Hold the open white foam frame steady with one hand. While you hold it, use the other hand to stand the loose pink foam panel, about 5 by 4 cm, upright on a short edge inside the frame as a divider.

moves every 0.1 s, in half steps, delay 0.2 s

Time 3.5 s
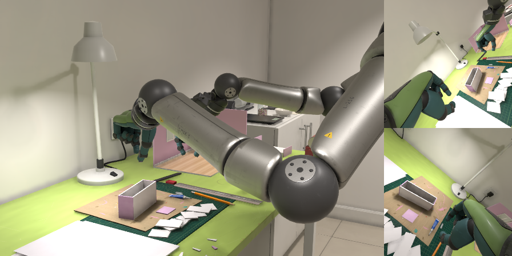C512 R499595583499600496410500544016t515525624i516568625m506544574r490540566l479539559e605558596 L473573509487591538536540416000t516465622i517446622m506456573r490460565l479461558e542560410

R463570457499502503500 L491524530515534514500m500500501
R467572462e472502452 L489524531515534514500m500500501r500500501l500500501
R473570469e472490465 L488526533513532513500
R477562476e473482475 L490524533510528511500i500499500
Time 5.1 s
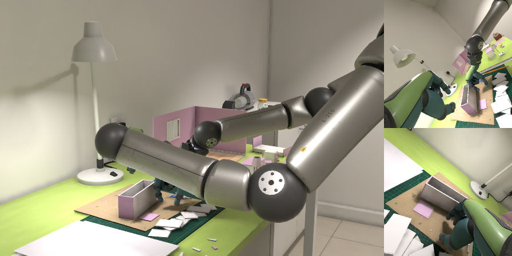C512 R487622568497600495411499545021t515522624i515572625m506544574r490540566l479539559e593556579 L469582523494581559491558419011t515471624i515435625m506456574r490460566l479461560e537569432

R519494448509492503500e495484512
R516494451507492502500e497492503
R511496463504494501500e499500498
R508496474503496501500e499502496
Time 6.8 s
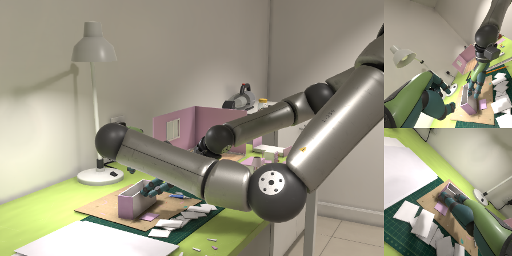C512 R492620553493600502408493538031t565597578i525640601m504647609r483632609l460607597e592553582 L469582523494581559491558419011t515471624i515435625m506456574r490460566l479461560e537569432

Rt493488514i502481515m501419518r503447517l502483510
Rt484483516i503481515m501393479r506406490l512440508
Rt477483511i502478513m501420442r506415450l519423475
Rt481489506r504455443l515444453
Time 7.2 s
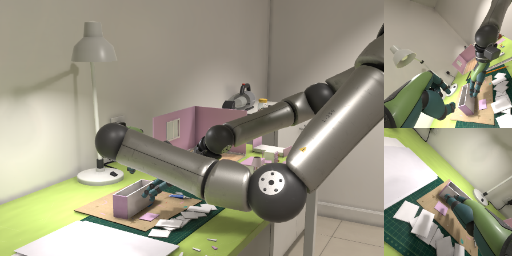C512 R492620553493600502408493538003t555594586i528628611m505595626r485603620l460606598e592553582 L469582523494581559491558419011t515471624i515435625m506456574r490460566l479461560e537569432

Rt490495502i500491504
Rt497497501m500501493l503499485
Rt500497501r500501494l501501495
R500502500t500497500
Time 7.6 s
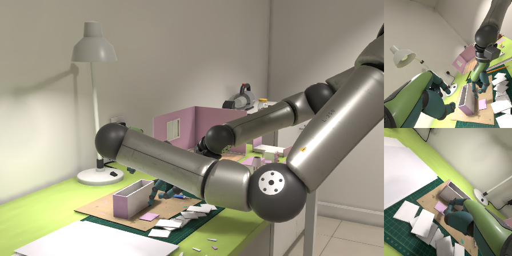C512 R492620553493600502408493538000t533581594i529611621m505540565r491536563l478537557e592553582 L469582523494581559491558419011t515471624i515435625m506456574r490460566l479461560e537569432

R499506498501500502500
R499510496
R499512496503500501500r500501499
R497512499503500501500
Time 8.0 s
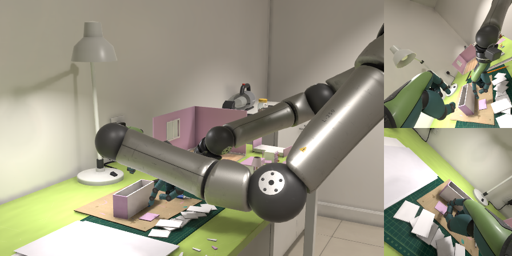C512 R492621553493600503408492538000t533578594i529610621m505541564r490537559l478538555e592553582 L469582523494581559491558419011t515471624i515435625m506456574r490460566l479461560e537569432

R497512499501500504500
R497510499
R499510498501500502500
R499512498501500502500
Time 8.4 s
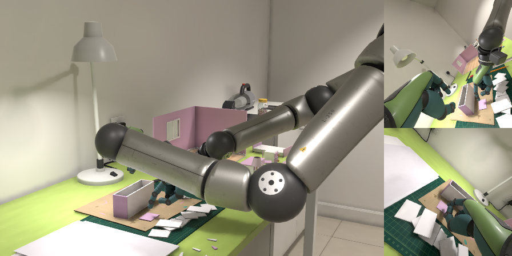C512 R491624552491600504408490538000t533578594i529610621m505541564r491538558l478538555e592554580 L469582523494581559491558419011t515471624i515435625m506456574r490460566l479461560e537569432

R499512498501500504500
R497510497
R497510497
R499512498
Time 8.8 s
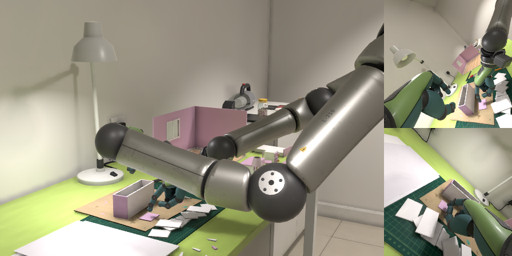C512 R491626552489599504408488538000t533578594i529610621m505541564r491538558l478538555e593556579 L469582523494581559491558419011t515471624i515435625m506456574r490460566l479461560e537569432

R501512502
R500510500
R500512500
R500512500
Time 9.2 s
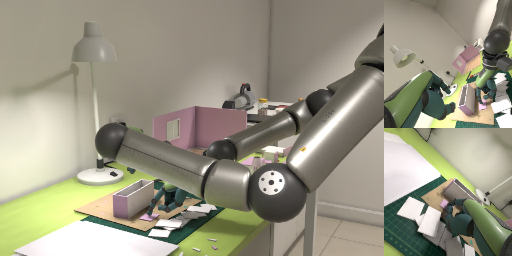C512 R491628552489599504408488537000t533578594i529610621m505541564r491538558l478538555e593557577 L469582523494581559491558419011t515471624i515435625m506456574r490460566l479461560e537569432

R501512502
R500500500
hold
hold
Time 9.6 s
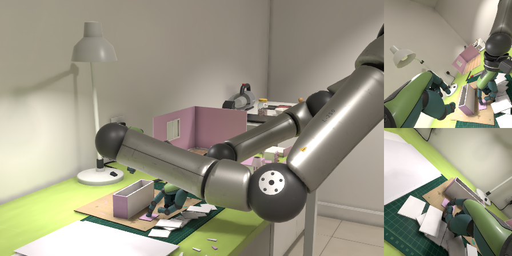C512 R491630551488599504408487537000t533578594i529611621m505541564r491538558l478538555e593557576 L469582523494581559491558419011t515471624i515435625m506456574r490460566l479461560e537569432

hold
Ri499499500
hold
Ri499498500
hold
R503502501
R508502504i500498501
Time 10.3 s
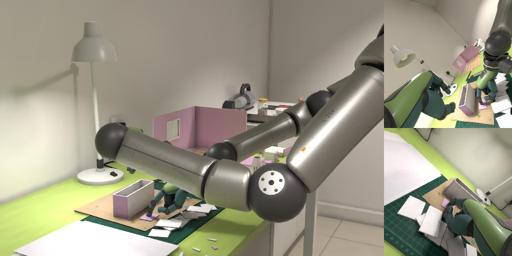C512 R491630551489599504408488537000t533578594i528610621m505541564r491538558l478538555e593557576 L469582523494581559491558419011t515471624i515435625m506456574r490460566l479461560e537569432

R513502508i500497501
R517502513
R521502514
R522502516i500497501
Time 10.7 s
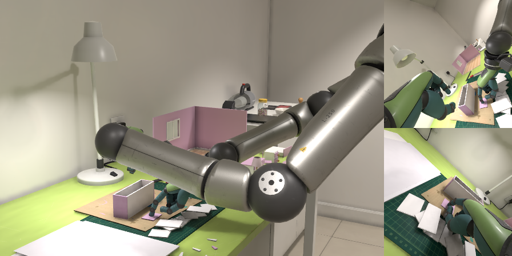C512 R493630553489599504408488538000t533578594i529610621m505541564r491538558l478538555e594558578 L469582523494581559491558419011t515471624i515435625m506456574r490460566l479461560e537569432

R521502514i500499501
R516502512
R509502508i499498501
R503502503i499498501
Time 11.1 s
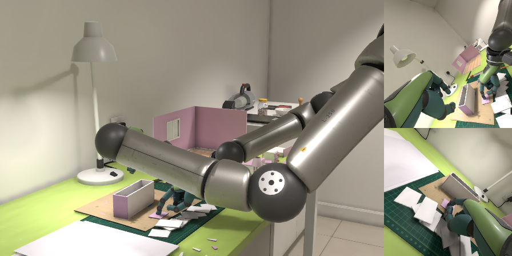C512 R497630556488599504408488537000t533578594i529610621m505541564r491538558l478538555e598559585 L469582523494581559491558419011t515471624i515435625m506456574r490460566l479461560e537569432

R503500501
R503494501
R500484500
R499472498498502494500
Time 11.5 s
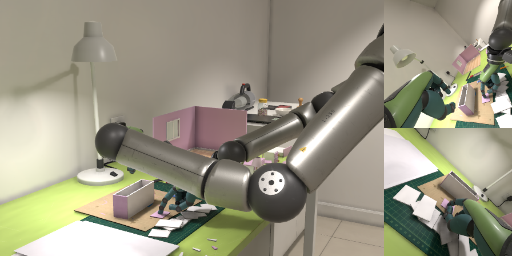C512 R498629556489599504408488537000t533578594i529609622m505541564r491538558l478538555e599559586 L469582523494581559491558419011t515471624i515435625m506456574r490460566l479461560e537569432

R499466498497502490500i500501500
R499466498496502489500i500502499e485474507
R499474498497502490500
R500484500498502494500
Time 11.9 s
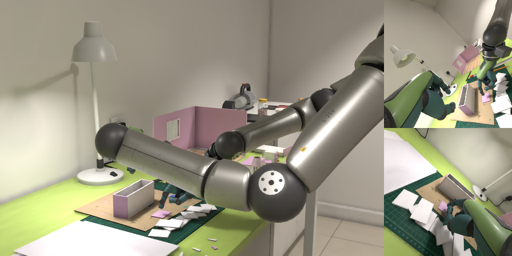C512 R498624556493600503408493539000t533578594i528609622m505541564r491538558l478538555e598557587 L469582523494581559491558419011t515471624i515435625m506456574r490460566l479461560e537569432

hold
hold
hold
hold
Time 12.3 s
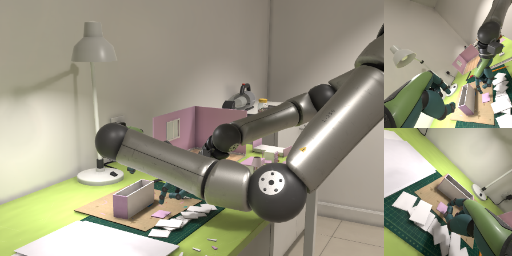C512 R498621556497600502408496540000t533578594i528610621m505541564r491538558l478538555e596554587 L469582523494581559491558419011t515471624i515435625m506456574r490460566l479461560e537569432

Rt499491511i497499501m500500501
Rt495464528i493498502m500501504r500500502
Rt490435530i491496502m501502507r500500504l500500501
Rt486425517i491496502m501501507r500502506l501500502
Rt487444503i494497501m501501506l501501504
Rt491470496m500502504r500501502l501500502
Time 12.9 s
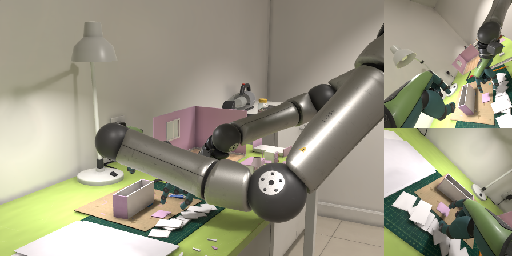C512 R498621556497600502408496540028t527532625i520607623m506542569r491538561l478538555e596554587 L469582523494581559491558419011t515471624i515435625m506456574r490460566l479461560e537569432

Rt496488497r500500502l500500501
Ri499500500r500500502l500501501
Rt499506501i499497501l500501502
R496500501t499512501i499491501
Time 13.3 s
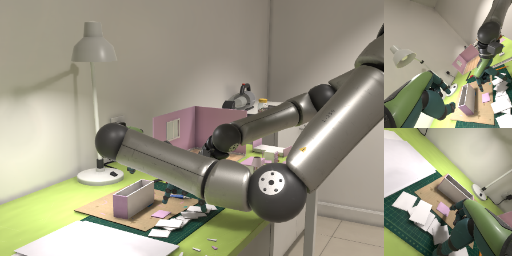C512 R498621556497600502408496540071t515489623i516606624m506544574r491539565l479538558e596554587 L469582523494581559491558419011t515471624i515435625m506456574r490460566l479461560e537569432

R494500502498500501500t500512501i500489502
R490500503497502499500t500511500i500488501
R489502506497502499500t500511500i500488500
R487500504t500511500i500490500
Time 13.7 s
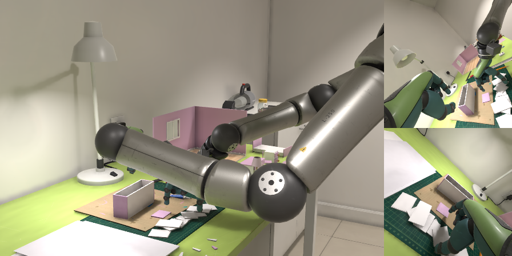C512 R498621556497600501408497540054t515501625i515595626m506544575r491540566l479539560e596554587 L469582523494581559491558419011t515471624i515435625m506456574r490460566l479461560e537569432

R485500505498500501500t500512500i500491500
R485500505t500511500i500489500
R485502507498502501500t500509500i500489500
R485502507498502501500t500504499i500494499m500500499r499501499
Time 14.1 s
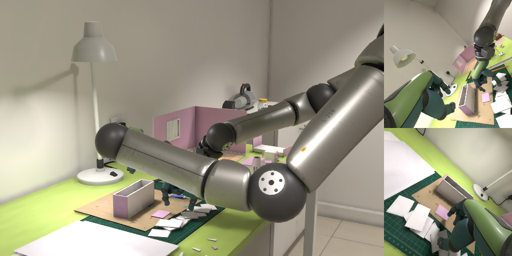C512 R494621558497600499409498541031t515516625i515580626m506544575r491540566l479539560e594553585 L469582523494581559491558419011t515471624i515435625m506456574r490460566l479461560e537569432

R485500505t500498500i500498500r499501500
R485500507497500499500t500501500i500498500
R485502507t501514497i502484497m500500499r500500499l500500499
R485502505498502501500t500501500i500499500r501500500
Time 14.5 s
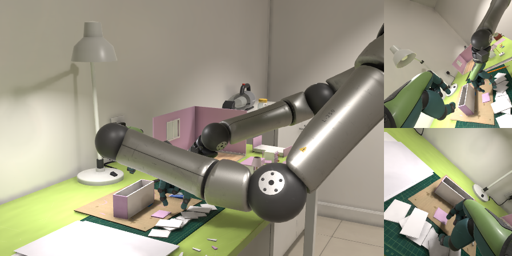C512 R491621559497600498409498541025t515519624i515574625m506544574r490540566l479539560e593553583 L469582523494581559491558419011t515471624i515435625m506456574r490460566l479461560e537569432

R487500504t500499500i499502500m500500501l501500500
R485500507498500501500i499507501l500500501
R485500507498500501500r499500500
R485500505498502501500
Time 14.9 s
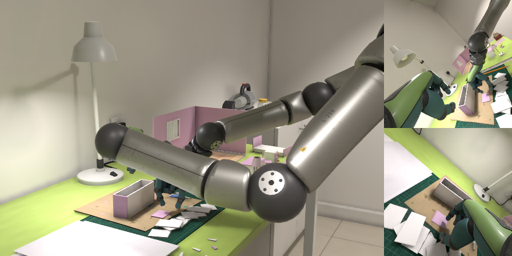C512 R488622560497600497409499542020t515522624i515571625m506544574r491540566l479539559e590552579 L469582523494581559491558419011t515471624i515435625m506456574r490460566l479461560e537569432

R485500507
R487500504498500501500
R490500503
R493500504
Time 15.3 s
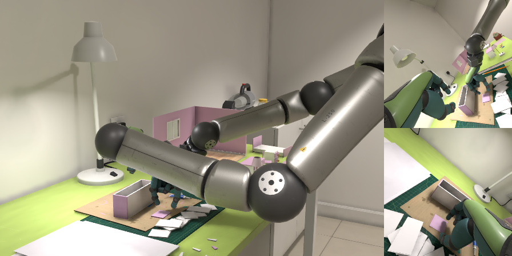C512 R485622561497600495410500543021t515522624i515572625m506544574r490540566l478539560e588551576 L469582523494581559491558419011t515471624i515435625m506456574r490460566l479461560e537569432

R495500504
hold
hold
hold
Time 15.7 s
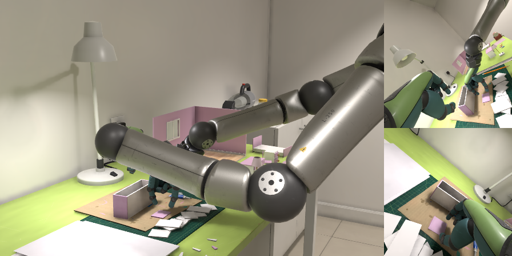C512 R484622562497600495410500543021t515522624i515572625m506544574r490540566l478539560e588550575 L469582523494581559491558419011t515471624i515435625m506456574r490460566l479461560e537569432

R500504500
R500510500
R499512498
R500512500
R500510500
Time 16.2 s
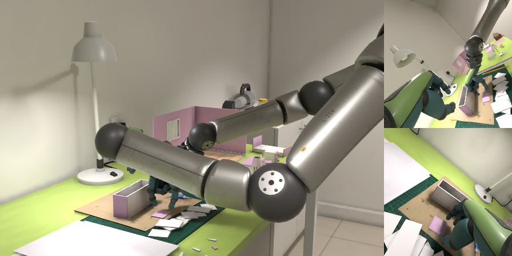C512 R484623562497600495410500543021t515522624i515572625m506544574r490540566l478539560e588551574 L469582523494581559491558419011t515471624i515435625m506456574r490460566l479461560e537569432

R500512500
R502512499
R502512499
R500512500
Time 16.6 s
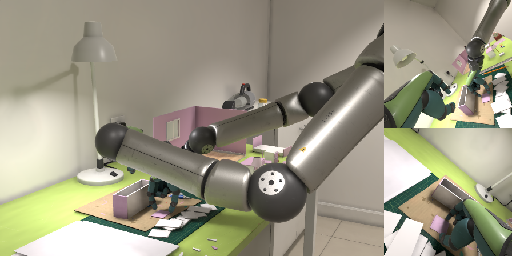C512 R484626562497600495410500543021t515522624i515572625m506544574r490540566l478539560e587551573 L469582523494581559491558419011t515471624i515435625m506456574r490460566l479461560e537569432

R500512500
R500500500
hold
hold
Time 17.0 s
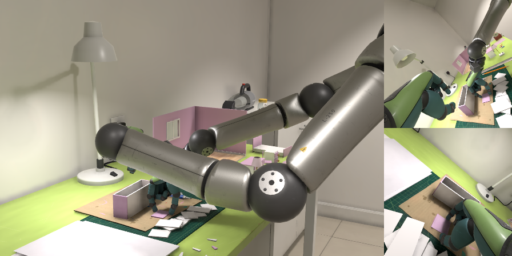C512 R484627562497600495409500542021t514522624i515572625m506544574r490540566l478539560e587552571 L470582523494581559491558419011t515471624i515435625m506456574r490460566l479461560e537569432

hold
hold
Rt500499501
hold
R500502500
hold
R500504500
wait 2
Rt501506500i500496500
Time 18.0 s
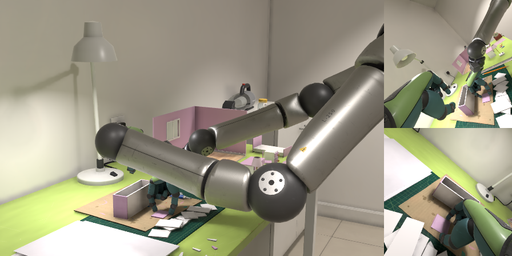C512 R484627562497600495409500543021t515522625i515572625m506544574r490540566l478539560e587552571 L469582523494581559491558419011t515471624i515435625m506456574r490460566l479461560e537569432

hold
Rt500507499i499496500
Rt500507499i500496500
Rt500502499i500495500
Ri500494500
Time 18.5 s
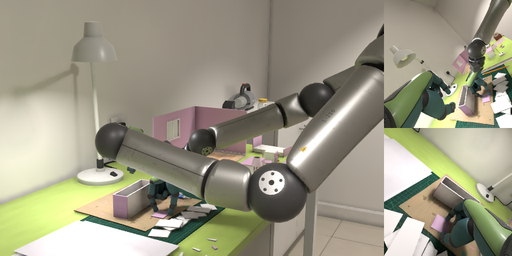C512 R484627561497600495409500542016t515526625i515569625m506544574r490540566l478539560e587552571 L469582523494581559491558419011t515471624i515435625m506456574r490460566l479461560e537569432

Ri500494500
Rt500498501i501494500
R503504501499500498500i501493500
Rt500499500i501492499
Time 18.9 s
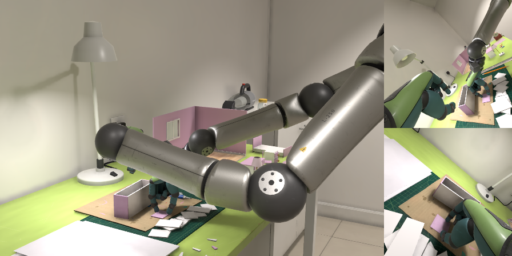C512 R483627562497600495409499543013t515527624i515565626m506544574r490540566l478539560e587552571 L469582523494581559491558419011t515471624i515435625m506456574r490460566l479461560e537569432

Ri501492499
Ri501492499
Rt500504500i500497499
Rt501508499i501493498m500500498r500500498l501500498
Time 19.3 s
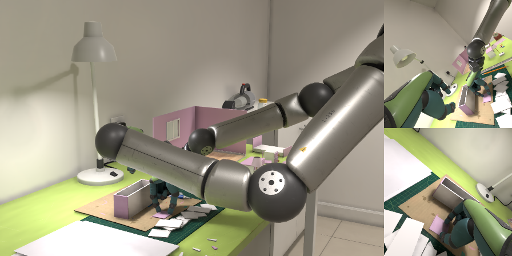C512 R483626562497600495409500542012t515524625i516559626m506544574r490540566l478539560e587551571 L469582523494581559491558419011t515471624i515435625m506456574r490460566l479461560e537569432

Rm500500497r500500497
Rm500500497l501500497
Rm500500497r500500497
Rm500500497r500500497l501500497
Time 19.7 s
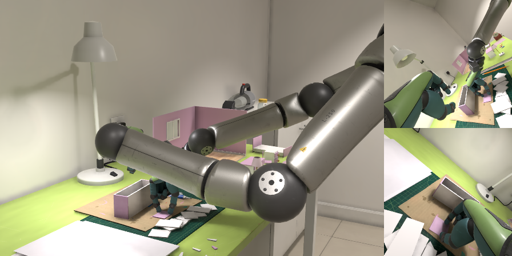C512 R483626562497600495409500542012t515524625i516559626m506544573r490540564l479539558e587551571 L469582523494581559491558419011t515471624i515435625m506456574r490460566l479461560e537569432

hold
Rt501508498m500500497r500501498l500501498
hold
hold
R502488499498500501500m500500499r500501499l500501499 L505508509503500501500
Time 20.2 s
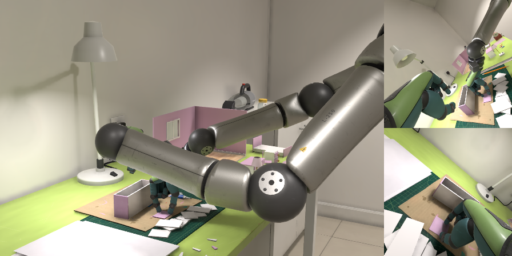C512 R483626562497600495409500542012t515524625i516558626m506544568r490540560l479540554e587551571 L469582523494581559491558419011t515471624i515435625m506456574r490460566l479461560e537569432

R502470499494500502500e507490535 L512516519507502502500
R501456502482500508500e515486558 L520524529512504505500
R501454504469500514500e525488570 L522530535518506505500
R502458506461500517500e533500569 L524536541525508507500
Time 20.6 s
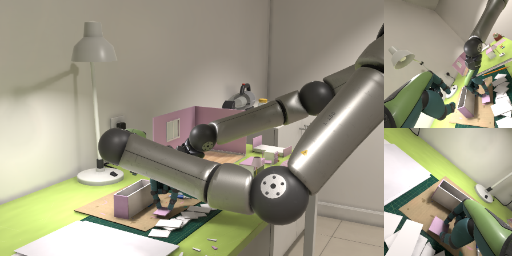C512 R484622561496600491409500542012t515524624i516559626m506544567r490541559l478541554e588551575 L471584526494578562490561422011t515471624i515435625m506456574r490460566l479461560e538570433

R503462503456498519500e536504560 L522536543528508510500
R503466501454498521500e537510549 L519538544528508510500
R501470502456500520500 L517536545528508508500
R500474500459500517500 L512534542523506505500
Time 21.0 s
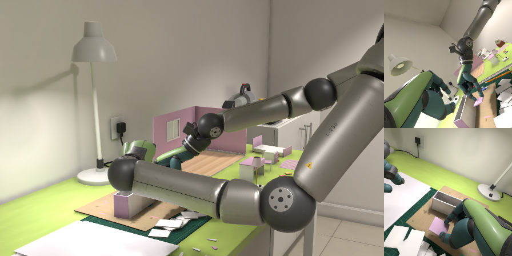C512 R483613561483591463409500542012t515524624i516559626m506544567r490541559l478541553e594550589 L476591535494565576482574435011t515471624i515435625m506456574r490460566l479461560e543577442

R498476501467500515500 L507530540514504504500
R498484501476500512500 L502522533505502503500
R499486498484500509500 L500514521
R499494498491500505500 L501508508
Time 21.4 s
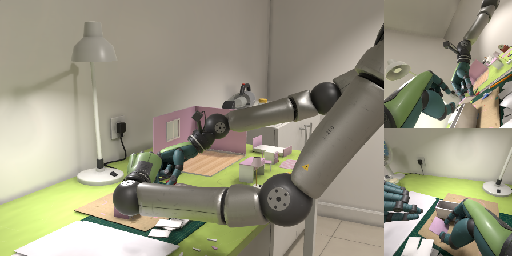C512 R483606560472574439409500542012t515524624i516559626m506544567r490541559l478541553e601554594 L478598546495553585476582448011t515471624i515435625m506456574r490460566l479461560e545580456

R500498500
hold
L500500500
L501502504t500498500i500502500
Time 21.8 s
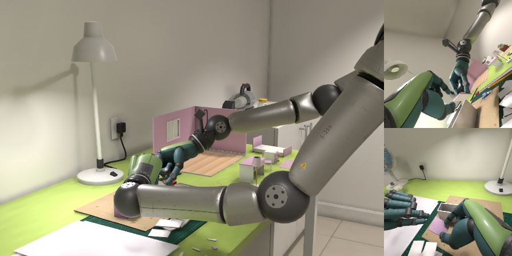C512 R483605560470571436409500542012t515524624i516559626m506544567r490541559l478541553e602555595 L479599547495553585476582447011t515471624i515435625m506456574r490460566l479461560e545579457

L504510518498502501500t500496500i500504500
L508518531496502499500t500496500i500504500
L505518530t500496500i500505500
L502512518t500497500i500505500
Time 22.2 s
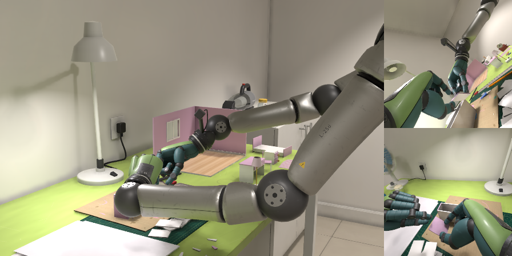C512 R483605560470571436409500542012t515524624i516559626m506544567r490541559l478541553e602555595 L479601550496554584476581446006t515468624i515438625m506457574r490460566l479461560e544579460

L499506511t500497500i500505500
L500504506t500497500i501505500
Lt500497500i501505500
Lt500496500i501505500
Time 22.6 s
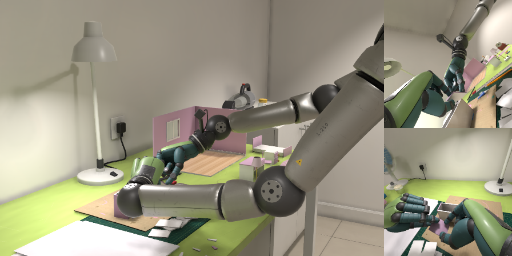C512 R483605560470571436409500542012t515524624i516559626m506544567r490541559l478541553e602555595 L480603553496555584476581446000t515465624i516444626m506457574r490460566l479461560e544578463

Lt500496500
Lt500501500i500502499
Lt501496499i501506498m500500499r500500499l500500499
Lt501493497i501508497m500500497r500500497l501500497
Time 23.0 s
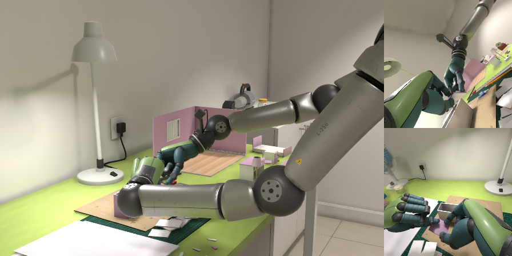C512 R483605560470571436409500542012t515524624i516559626m506544567r490541559l478541553e602555595 L480603553496555584476581446000t515462625i517447626m506457574r490460566l479461560e544578463

Lt501491497i501504498
Rt500501500i500502499m500500501r500500501l501499501 Lt501488497i501506498m500500497r500500497l501499497
Rt500490500i499517500m500498504r500498503l501498503 L499500498m500500497r500500497l500500498
Rt500482500i499527499m500500503r500497504l500499503 Lm500500497r500500497l500500498
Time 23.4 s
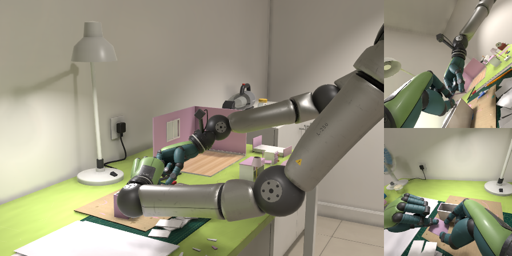C512 R483605560470571436409500542012t515524624i516559626m506544567r490541559l478541553e602555595 L480603553496555584476581446000t515464624i517451625m506456572r490460563l479461557e544578463

Ri499525500m500500502r500498504 Lm500500497r500500497l500500498
Ri500514499m500500505r500500502l500500502
Rt500496500m500500504r500501502l501499502 Lm500500497r500499498l500499498
Rl500500502
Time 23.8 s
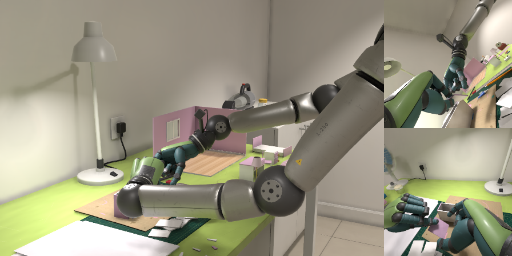C512 R483605560470571436409500542041t515508625i515585626m506544570r490539564l478539557e602555595 L479603553496555584476581446000t515463625i517450625m506456568r490460560l479460554e544578462

Rl500500502
Rr500501501 Lm500499499r499499499l500499499
hold
R501498502 L502498499
R501498504 L499496498
R501496510 L494492494496498501500
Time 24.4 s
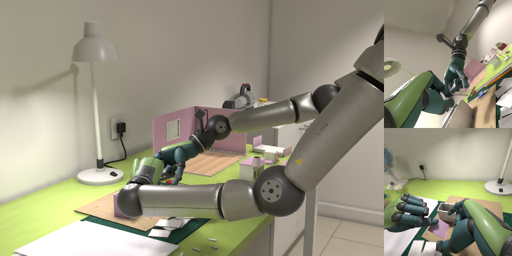C512 R483605560470571436409500542045t515506625i515588625m506544574r490540566l478539560e602555595 L479603553496555584476581446000t515463625i517450625m506456565r490459558l478459552e544578462

R502496518 L489486493490494501500
R502494533503500501500 L482480497480488502500
R500494544507502502500 L477478505472482505500
R496492552516502505500 L473480513464478505500
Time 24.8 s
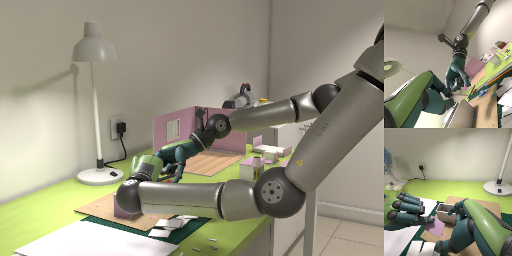C512 R483605562470571436409500542045t515506625i515588625m506544574r490540566l478539560e603555596 L478602552494558581477578443000t515463625i517450625m506455565r490458558l478459552e544579460

R494492552521504508500e504482520 L472482517459476505500
R492496547526504510500 L469482522458474507500
R490500541526504510500 L471486526458474507500
R490504535526504508500 L471488528459474505500
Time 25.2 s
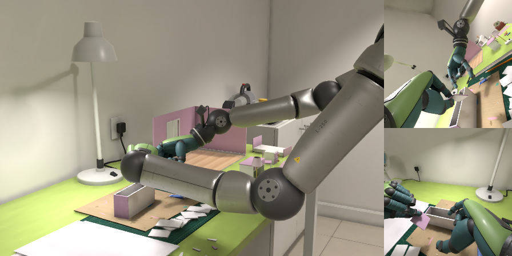C512 R482603573467576444410492543045t515506625i515588625m506544574r490540566l478539560e604552599 L472598554481576562484560422000t515463625i517450625m506455565r490458558l478459552e541576454

R489506531526504510500 L471490528459474505500
R487512525526504510500 L472494530458474507500
R486514523526504508500 L474500529458474507500
R487516517524504509500 L477504526462476506500
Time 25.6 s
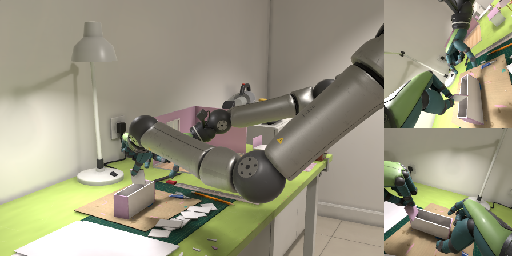C512 R480605582458583464413475542045t515506625i515588625m506544574r490540566l478539560e604553598 L465596559466590527501529404000t515463625i517450625m506455565r490458558l478459552e531566460

R489520510520504508500 L485506524470480503500
R489520506514504506500 L492510520478488503500
R492516501509502503500 L496510514486494502500
R496508499 L500508506494496502500
